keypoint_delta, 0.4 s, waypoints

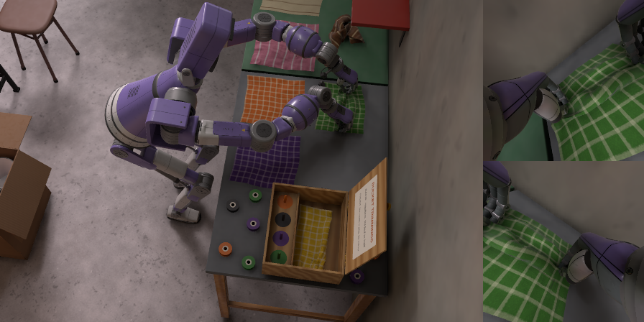R 389 1788 1176, 1 100 0, 98 -1 -20, 0, tips 14 44 121, 18 55 125, 4 55 123, -13 52 121. L 424 1789 1347, 0 100 0, -98 0 21, 0, tips 17 -47 120, 22 -58 124, 4 -56 123, -12 -56 121. Base. Camera 2583, -1 87 49, 100 1 0

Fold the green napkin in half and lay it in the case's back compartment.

R500505500497500499497500498t505524488i501477490m501492498r500497500 L500505500498501500498501500t502479490i498517493m501507498r500501500
